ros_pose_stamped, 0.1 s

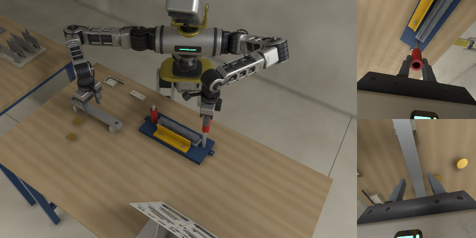R 319 -410 86, 0 0 -100, 86 -50 0, 58. L 457 90 199, 0 0 -100, -99 17 0, 28. Base. Camera 1222 12 1119, -64 -3 -77, -6 100 1
right_pose: {position: {x: 0.3191, y: -0.4097, z: 0.0859}, orientation: {x: 0.867, y: 0.499, z: -0.001, w: 0.001}}
right_gripper: {position: 0.0577}
left_pose: {position: {x: 0.4567, y: 0.0901, z: 0.1990}, orientation: {x: -0.644, y: 0.765, z: 0.001, w: 0.002}}
left_gripper: {position: 0.0281}
base: {forward: 0.0000, left: 0.0000, turn_left: 0.000}

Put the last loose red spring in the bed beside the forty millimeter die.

right_pose: {position: {x: 0.3193, y: -0.4095, z: 0.0860}, orientation: {x: 0.867, y: 0.499, z: -0.001, w: 0.001}}
left_pose: {position: {x: 0.4567, y: 0.0901, z: 0.1914}, orientation: {x: -0.644, y: 0.765, z: 0.001, w: 0.002}}
left_gripper: {position: 0.0181}
base: {forward: -0.0001, left: 0.0000, turn_left: 0.000}
